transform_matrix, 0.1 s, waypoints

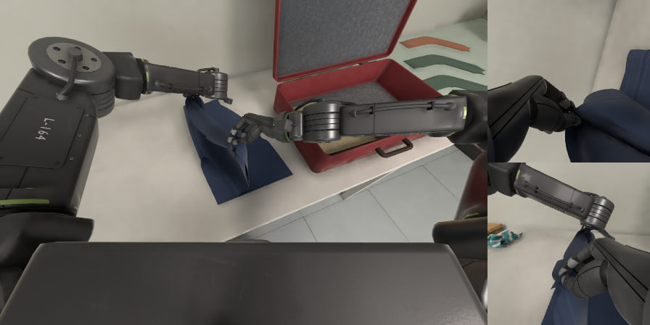R 377 23 967, -29 69 -66, 91 41 3, 0, tips 12 40 101, 19 48 105, 5 49 106, -10 38 101, -23 42 92. L 665 195 881, 10 63 -77, -96 -14 -24, 0, tips 15 -35 105, 18 -47 107, 4 -45 106, -10 -39 103, -24 -40 92. Base. Head 0 60. Camera 121 -1 1313, 50 0 -87, 0 -100 0
right matrix: -0.298 0.909 -0.290 0.377 0.593 0.414 0.690 0.023 0.748 0.034 -0.663 0.967; gripper: 0.000; thumb: 0.012 0.040 0.101; index: 0.019 0.048 0.105; middle: 0.005 0.049 0.106; ring: -0.010 0.038 0.101; little: -0.023 0.042 0.092
left matrix: 0.256 -0.961 0.102 0.665 -0.761 -0.135 0.634 0.195 -0.596 -0.240 -0.766 0.881; gripper: 0.000; thumb: 0.015 -0.035 0.105; index: 0.018 -0.047 0.107; middle: 0.004 -0.045 0.106; ring: -0.010 -0.039 0.103; little: -0.024 -0.040 0.092
base: 0.000 0.000 0.000
head: 0.002 1.048

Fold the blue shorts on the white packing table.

right matrix: -0.298 0.911 -0.285 0.365 0.601 0.411 0.686 0.053 0.742 0.034 -0.670 0.994; thumb: 0.017 0.066 0.083; index: 0.017 0.025 0.093; middle: 0.004 0.034 0.099; ring: -0.009 0.036 0.099
left matrix: 0.259 -0.962 0.088 0.658 -0.760 -0.146 0.634 0.213 -0.596 -0.231 -0.769 0.895; thumb: 0.020 -0.076 0.077; index: 0.016 -0.021 0.093; middle: 0.004 -0.032 0.099; ring: -0.010 -0.039 0.102
base: 0.000 -0.001 0.000
head: 0.000 1.048
